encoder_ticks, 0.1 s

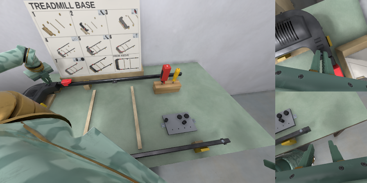R joints -11 66 20 132 -135 88 -24, 405 -354 153, 43 24 -87, 51 -86 1, 40. L joints 102 110 -106 77 -129 84 42, 208 782 124, -4 29 -96, 100 8 -1, 8. Torso joints 299. Base. Head 32 50. Camera 147 41 550, 54 34 -77, 53 -85 0
1921,2795,2270,3553,507,3047,1770,40,3209,3300,846,2926,584,3002,2525,8,299,0,0,2048,2413,2617

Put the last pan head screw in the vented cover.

1922,2796,2270,3553,507,3047,1770,40,3213,3296,832,2919,591,2987,2530,0,299,0,0,2048,2412,2617
